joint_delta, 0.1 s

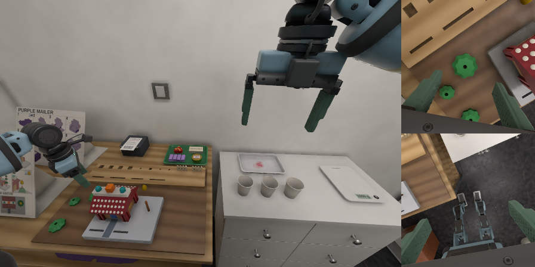R joints 127 18 -72 85 -69 115 -105, 426 -72 441, 0 0 -100, 0 -100 0, 110. L joints 84 84 -74 96 91 -78 -27, 423 529 134, 12 -9 -99, -61 -79 0, 72. Torso joints 486. Base. Camera 141 19 580, 82 18 -54, 21 -98 0

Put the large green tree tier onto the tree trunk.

L447493477487490588524500 B500500500
